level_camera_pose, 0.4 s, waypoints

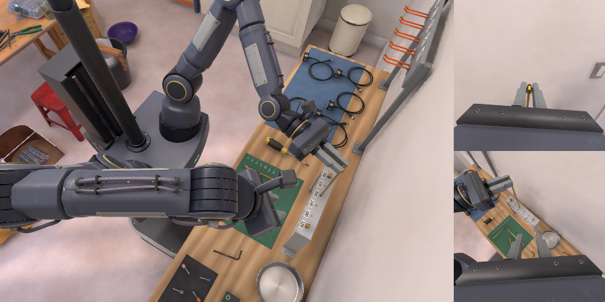R 94 568 185, 53 83 17, 31 0 -95, 27. L 268 621 305, 67 9 -74, -74 0 -67, 12. Base. Camera 1036, -1 87 49, 100 1 0
R524642296553583517531500405027 L567655326567509426426500433012 B500500500

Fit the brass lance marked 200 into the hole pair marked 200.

L567686327567509426426499433000
